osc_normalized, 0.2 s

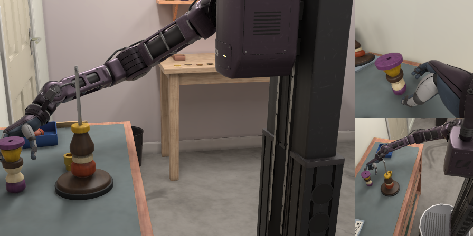R 622 -36 940, -7 71 -70, 100 9 0, 55, tips 13 6 105, 20 75 106, 5 73 105, -8 34 55, -18 33 50. Base. Camera 477 1033 1359, -22 -93 -30, -97 23 0

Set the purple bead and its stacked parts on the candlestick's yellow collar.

[0.038, 0.020, -0.021, 0.006, 0.009, -0.028, -0.48, 0.000, 0.000, 0.000, 0.000, 0.000, 0.000, 0.000, 0.000, 0.000, 0.000, 0.000, 0.000, 0.000, 0.000, 0.000, 0.000, 0.000, 0.000]
